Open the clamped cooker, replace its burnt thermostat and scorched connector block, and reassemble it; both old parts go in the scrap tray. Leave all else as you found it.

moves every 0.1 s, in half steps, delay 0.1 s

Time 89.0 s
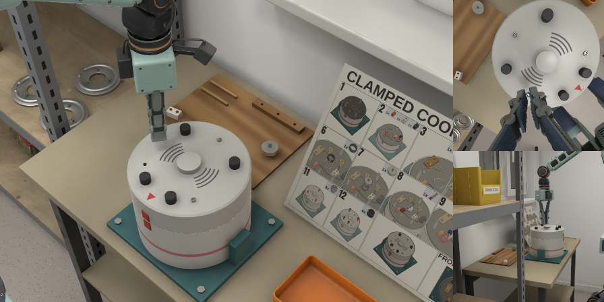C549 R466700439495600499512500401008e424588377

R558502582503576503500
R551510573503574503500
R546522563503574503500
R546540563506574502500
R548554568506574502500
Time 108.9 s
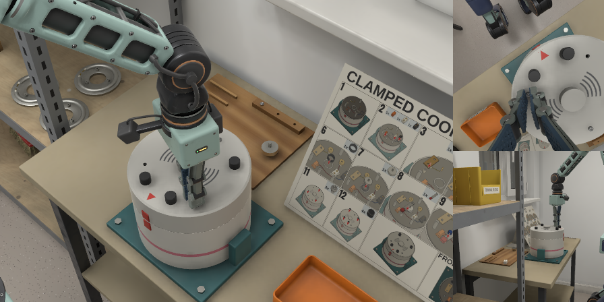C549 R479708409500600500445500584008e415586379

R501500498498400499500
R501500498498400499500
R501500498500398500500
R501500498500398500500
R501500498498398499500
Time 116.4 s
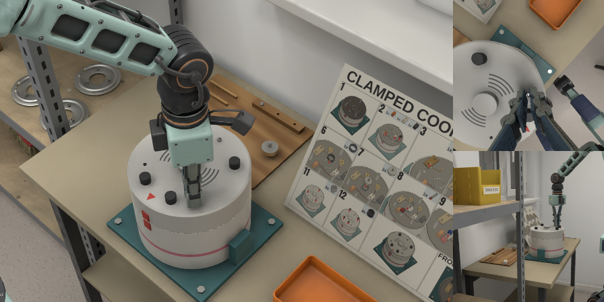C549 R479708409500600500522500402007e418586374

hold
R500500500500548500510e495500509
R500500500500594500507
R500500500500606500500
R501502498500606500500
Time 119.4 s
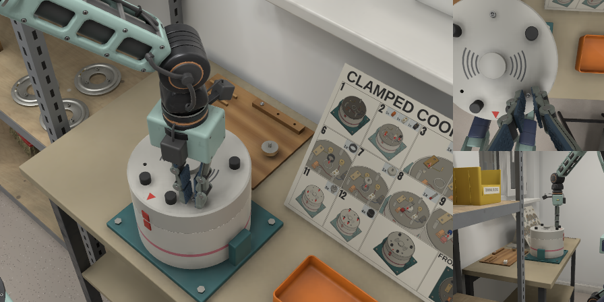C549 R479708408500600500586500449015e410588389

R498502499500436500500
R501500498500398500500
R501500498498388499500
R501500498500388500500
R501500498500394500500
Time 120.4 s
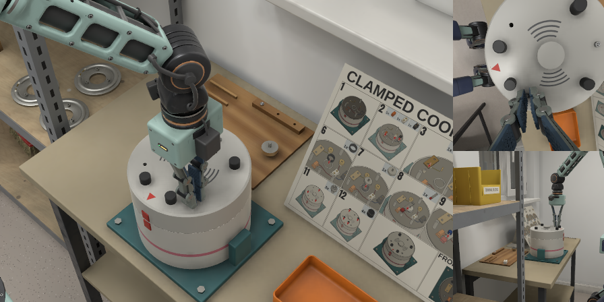C549 R479708409500600500558500582007e413586382

R501500498499392502500
R501500498498392499500
R501500498498390499500
R501500498500392500500
R501500498499390502500
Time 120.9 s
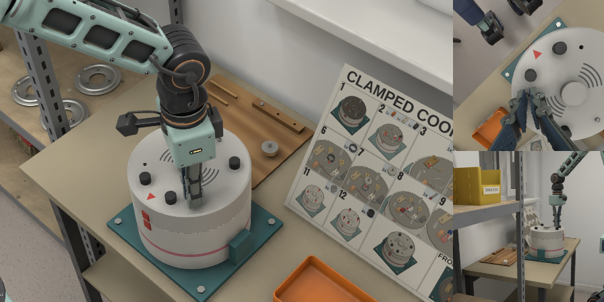C549 R479708409500600500459500591007e414586379

R500500500498394499500
R500500500498390499500
R500500500500392500500
R500500500500390500500
R500500500500392500500
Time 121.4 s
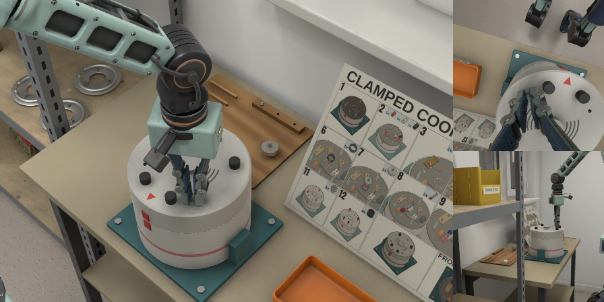C549 R479708409500600500401500511007e416586377

R500500500500390500500
R500500500500392500500
R500500500500390500500
R500500500498394499500
R500500500498392499500
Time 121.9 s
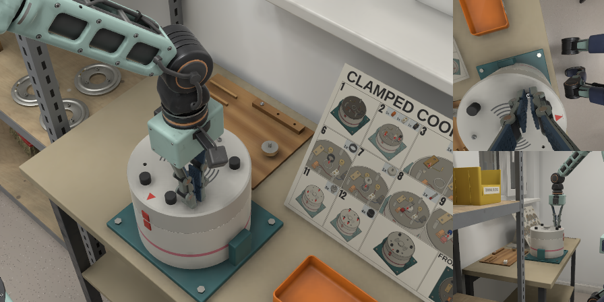C549 R479708409500600500440500420007e417586375

R500500500500390500500
R500500500500398500500e500500500
R500500500500436500500
hold
hold
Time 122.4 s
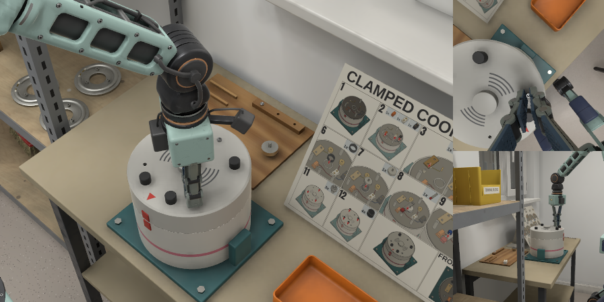C549 R479708409500600500524500403007e417586375

hold
R500500500500544500510
R500500500500586500508
R500500500500600500500
R500502500500602500500
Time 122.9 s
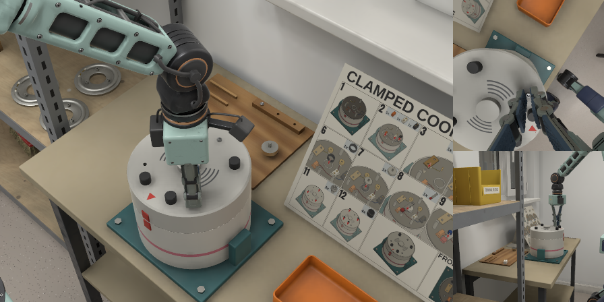C549 R479708409500600500493500400015e417586375

R500500500500604500500
R500500500500604500500
R500500500500602500500
R500500500500600500500
R500500500500602500500
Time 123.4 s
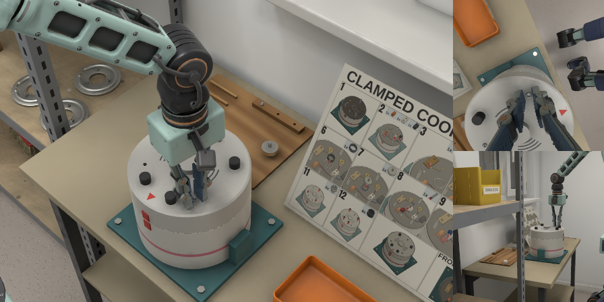C549 R479708409500600500414500449016e416586376

R500500500500602500500
R500500500500604500500
R500500500500602500500
R500500500500600500500
R500500500500602500500
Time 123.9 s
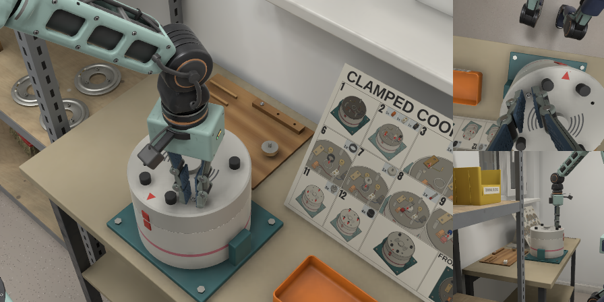C549 R479708409500600500409500542016e415586378

R500500500500600500500
R500500500500604500500
R500500500501602498500e492500512
R500500500501600498500
R498500499500602500500
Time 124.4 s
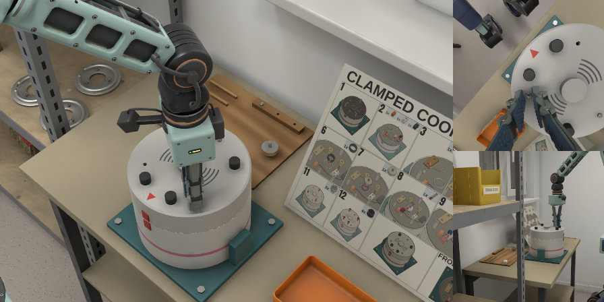C549 R479708409500600500484500599016e414586380

R501500498500602500500
R500500500500602500500
R500500500500602500500
R500500500500602500500
R500500500500600500500
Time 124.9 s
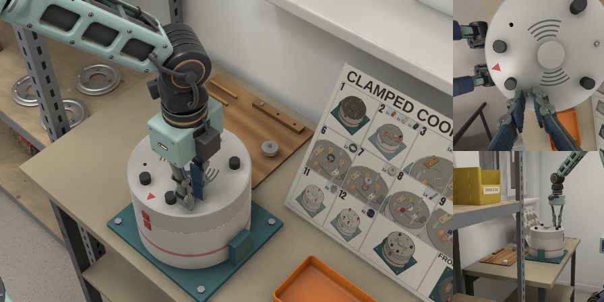C549 R479708408500600500573500568016e413586383

R500500500500602500500
R500500500501602498500
R500500500501600498500e489504519
R500500500500588500484
R499502502500518500500
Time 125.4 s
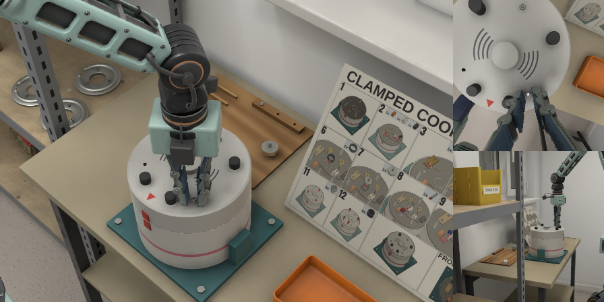C549 R479708408500600500598500479016e411587387

R500500500500438500500
R501500498500404500500
R501500498500398500500
R500500500500398500500
R500500500500398500500
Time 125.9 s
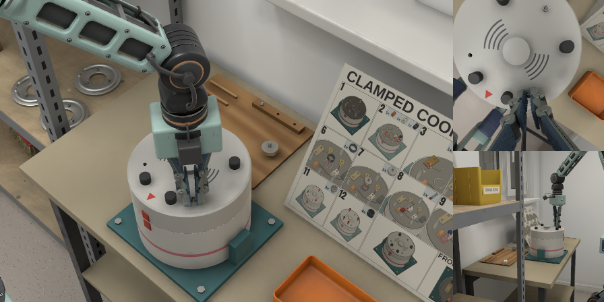C549 R479708409500600500597500523008e412587385

R500500500500398500500
R500500500500398500500
R500500500498400499500
R500500500498398499500
R500500500499398502500
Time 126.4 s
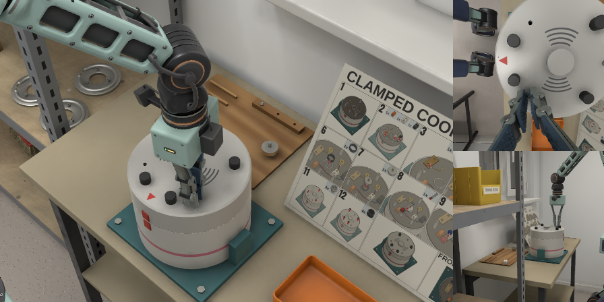C549 R479708409500600500536500593007e413586382

R501500498499398502500
R501500498500398500500
R500500500500400500500
R500500500498398499500
R500500500500400500500
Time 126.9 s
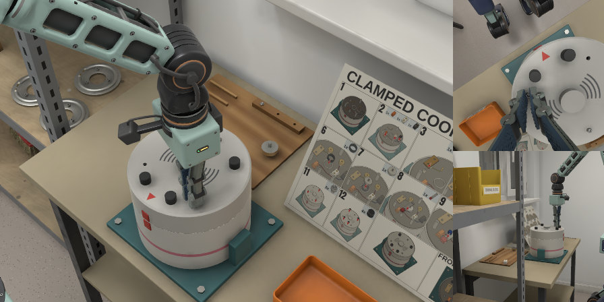C549 R479708409500600500443500582007e415586379

R501500498500398500500
R500500500500398500500
R500500500500400500500
R500500500498398499500
R500500500498398499500
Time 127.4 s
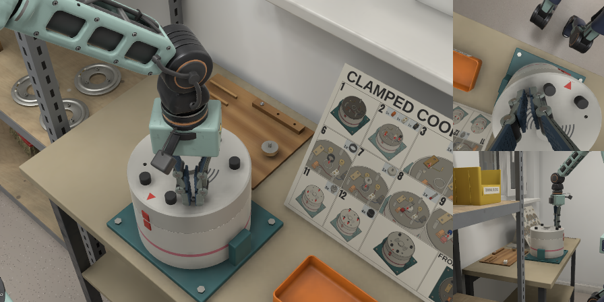C549 R479708409500600500400500499007e416586377

R501500498500398500500
R501500498500398500500
R500500500500400500500
R500500500500398500500
R500500500500398500500
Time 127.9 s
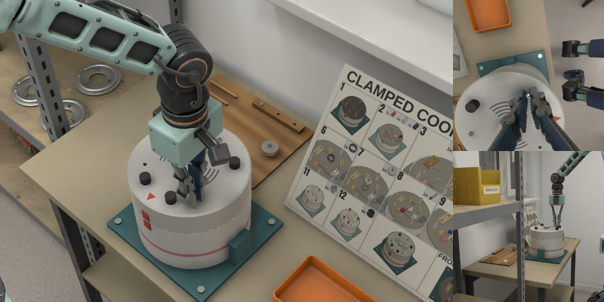C549 R479708409500600500444500417007e417586375

R500500500500400500500
R500500500500404500500
R500500500500442500500
hold
hold
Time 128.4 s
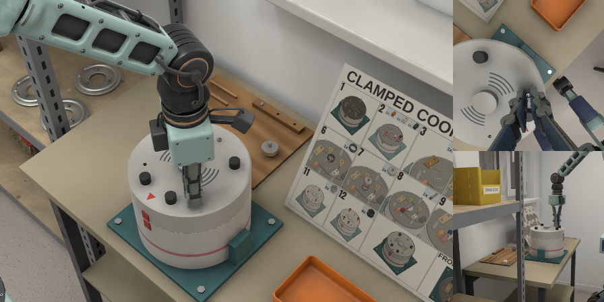C549 R479708409500600500524500403008e418586374

hold
R500500500500544500510e493500508
R500500500500590500507
R500500500500606500500
R501500498500606500500
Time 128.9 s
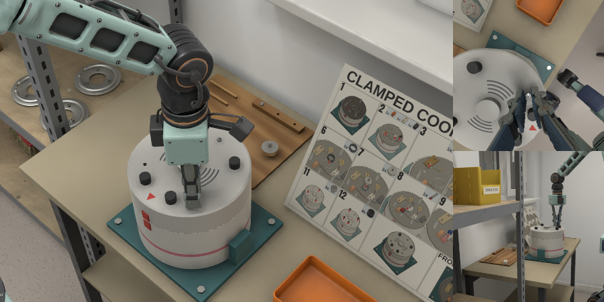C549 R479708409500600500492500400017e417586375

R500500500500606500500
R500500500500610500500
R500500500500608500500
R500500500500606500500
R500500500500604500500
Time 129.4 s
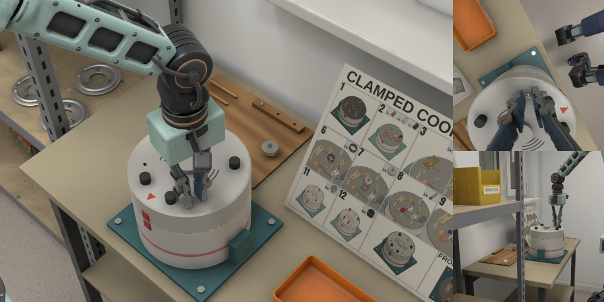C549 R479708409500600500410500456015e416586376

R500500500500608500500
R500500500500606500500
R500500500500606500500
R500500500500608500500
R500500500500608500500
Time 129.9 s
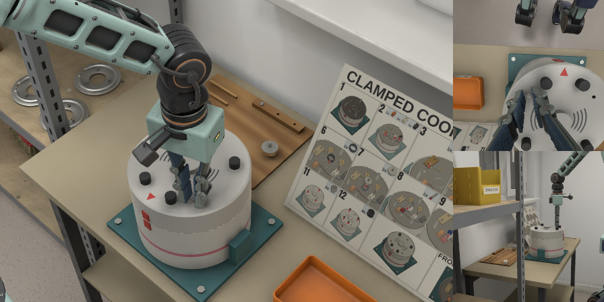C549 R479708409500600500414500552015e415586378

R500500500500606500500
R500500500500608500500
R500500500500606500500
R500500500500606500500e493502514
R500500500500608500500
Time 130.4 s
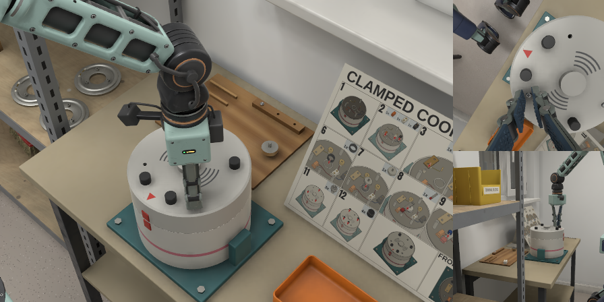C549 R479708409500600500500500600015e414586380

R500500500500606500500
R500500500501606498500
R500500500501608498500
R500500500500608500500
R500502500500606500500
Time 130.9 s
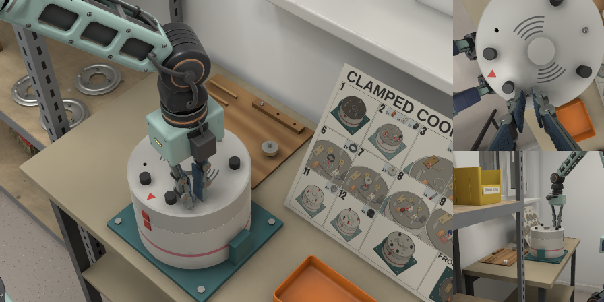C549 R479708409500600500586500551015e412587383

R500502500500608500500
R500500500500592500485
R500500500500514500500
R500500500500436500500
R500500500500398500500
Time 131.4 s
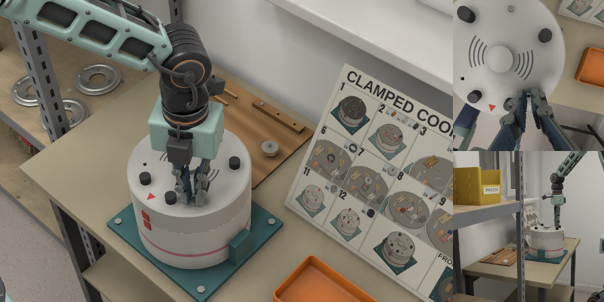C549 R479708409500600500598500481009e412587386

R500500500500392500500
R500500500500394500500
R500500500500390500500
R500500500500390500500
R500500500500392500500
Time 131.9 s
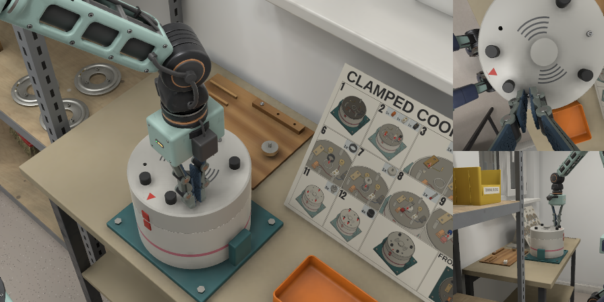C549 R479708409500600500569500573008e413586382

R500500500500394500500
R500500500499392502500
R500500500499394502500
R500500500500392500500
R501500498500392500500
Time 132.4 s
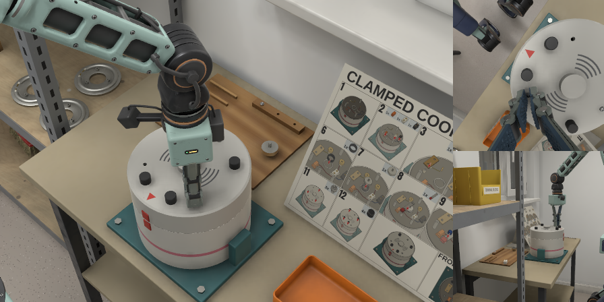C549 R479708409500600500474500597008e415586379

R501500498500392500500
R501500498500394500500
R500500500498392499500
R501500498498392499500
R501498498500392500500e498500499
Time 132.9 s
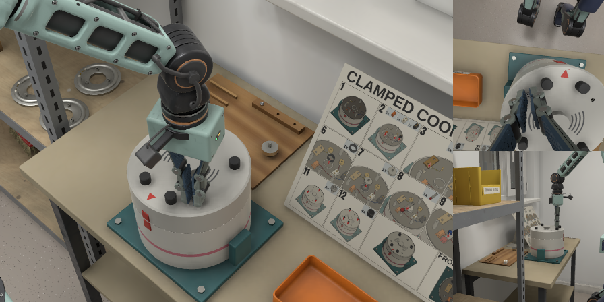C549 R479708409500600500404500528008e416586377

R501498498500394500500
R501498498500392500500
R501498498500392500500
R501496498500394500500
R501496498501392498500
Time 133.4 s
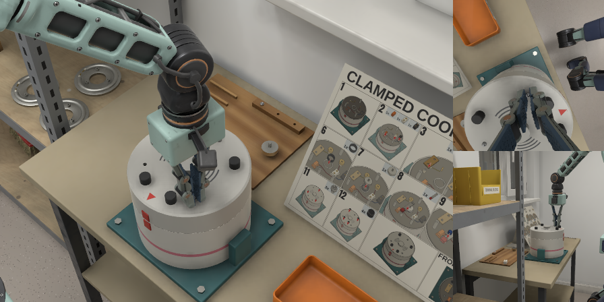C549 R479708409499600500426500433008e416586376

R501496498501394498500
R500496500498394499500
R500498500498400499500
R500500500500438500500
hold
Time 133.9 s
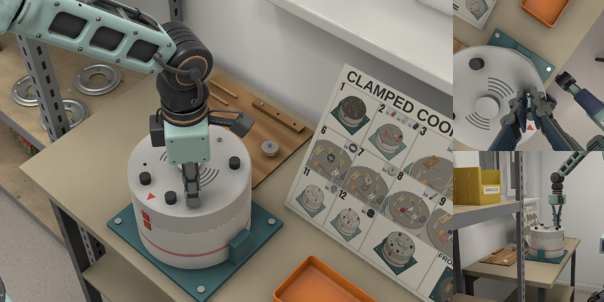C549 R479707409500600500517500401008e417586374

hold
hold
R500490500
R500480500500504500500
R502468505499520502500
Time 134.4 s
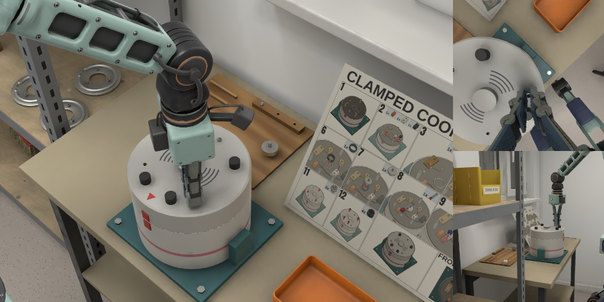C549 R479707409500600500526500404008e416586374

R506464513499538504500
R518476540501552504500
R531490568501560504500
R541500589501562504500
R544502596503562503500
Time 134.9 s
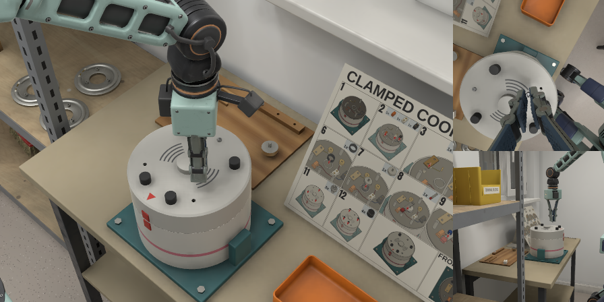C549 R483700417497600500489500401008e419587377

R545500601503564503500
R544500598503564503500
R542504591504564501500
R538510584504562501500e527536556
R536526578506564502500e524540557
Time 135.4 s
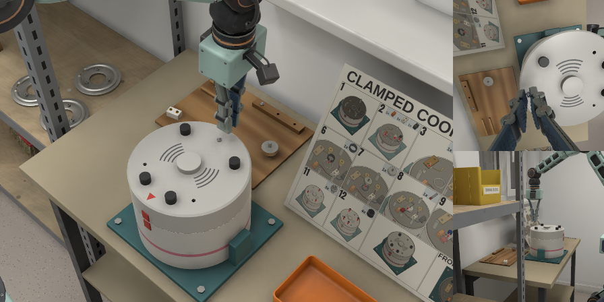C549 R495700443494600504435499424008e433597393

R535546576506564502500
R534560571506564500500
R537568577506564500500
R536572578504564499500
R537572577505564498500
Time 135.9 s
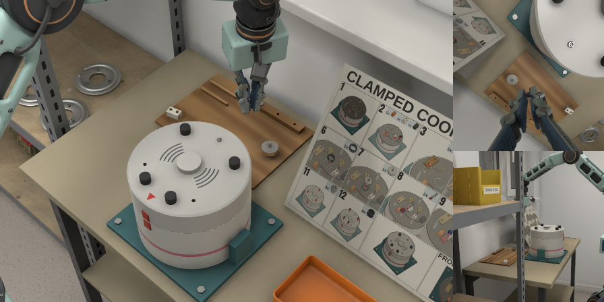C549 R504713465496599511403499475008e441611409

R535570576507564498500
R537568575508564496500
R535572574506564496500
R533570569506562496500
R527564554506562496500
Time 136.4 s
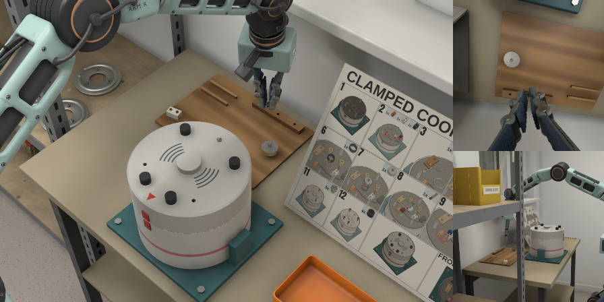C549 R514732486505599514406500535008e446633425

R520552539505558498500
R512528519503536497500
R504512506
hold
hold
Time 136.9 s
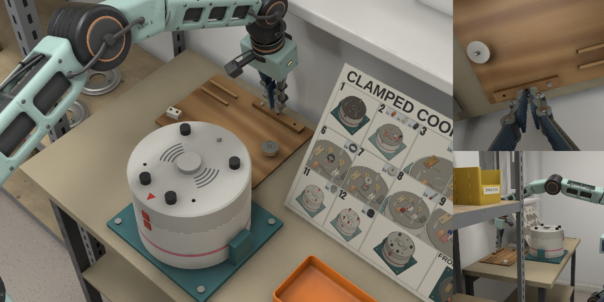C549 R518744495513598513427500568008e446647432

R504508499497500503500
R507514498494500506500
R505518498
R503514499499500502500
R500512500
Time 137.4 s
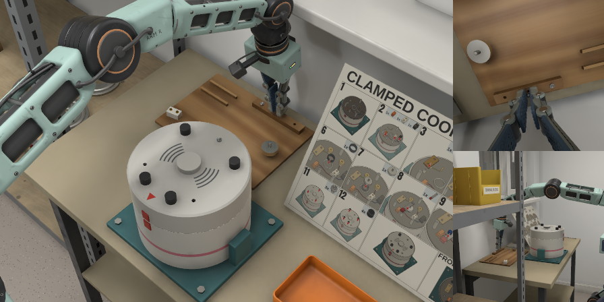C549 R519746494510599510427500568008e449653431

R502514501
R500508500
hold
hold
hold
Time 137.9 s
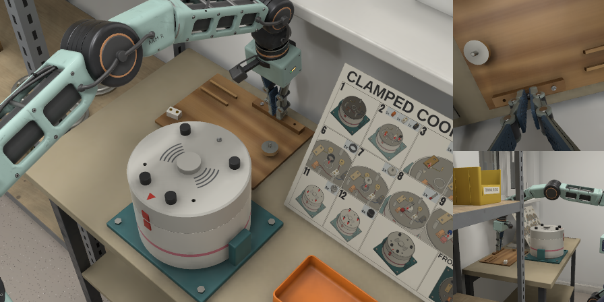C549 R520748494510599510427500568008e450654431

R500502500500500500510
R500502500500500500508
hold
hold
hold
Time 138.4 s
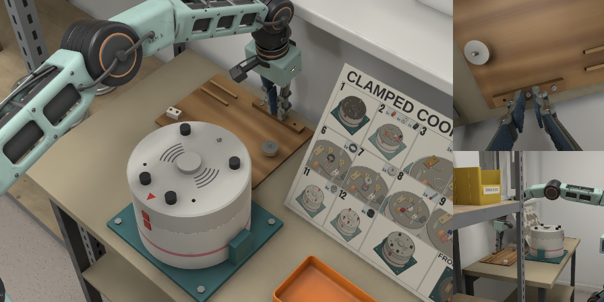C549 R520748494510599511427500568015e449654431

hold
R500500500
R500494500500506500500
R499484497499530502500
R495470490497558503500
R485450471497580503500
